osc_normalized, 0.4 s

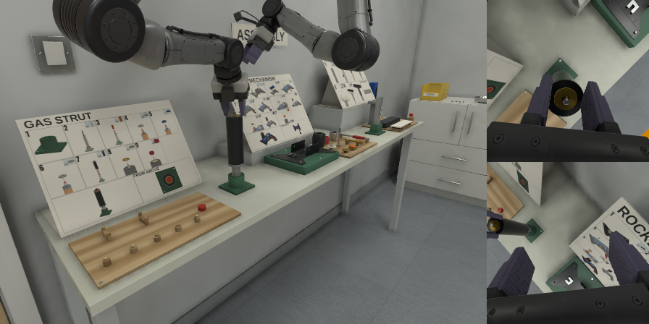R 304 -165 1168, 37 44 -82, 76 -65 0, 94. L 211 26 1030, 20 -41 -89, -89 -45 1, 38. Base. Camera -330 670 1168, 59 -73 -34, -79 -62 -3

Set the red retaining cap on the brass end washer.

[0.000, 0.000, 0.000, 0.000, 0.000, 0.000, -1.00, -0.029, 0.066, 0.001, -0.001, 0.000, 0.007, 0.10, 0.000, 0.000, 0.000]
